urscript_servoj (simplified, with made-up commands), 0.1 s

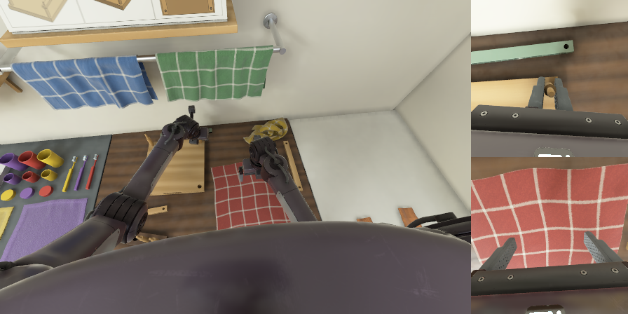R joints -4 1 -14 95 -1 -92 15, 422 -136 843, 0 0 -100, 0 -100 0, 110. L joints 33 3 -28 49 -17 -52 31, 655 83 832, 41 -9 -91, -21 -98 0, 15. Torso joints 862. Base. Head -8 60. Camera 121 -9 1556, 49 -7 -87, -14 -99 0
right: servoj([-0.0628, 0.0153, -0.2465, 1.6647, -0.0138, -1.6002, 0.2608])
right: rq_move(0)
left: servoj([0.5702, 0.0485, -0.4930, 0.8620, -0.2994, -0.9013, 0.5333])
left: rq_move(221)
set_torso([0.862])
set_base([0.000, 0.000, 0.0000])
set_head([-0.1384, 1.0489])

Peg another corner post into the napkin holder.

right: servoj([-0.0675, 0.0172, -0.2480, 1.6714, -0.0132, -1.6003, 0.2618])
left: servoj([0.5644, 0.0516, -0.4891, 0.8781, -0.3056, -0.9124, 0.5363])
left: rq_move(255)
set_base([0.000, 0.000, 0.0001])
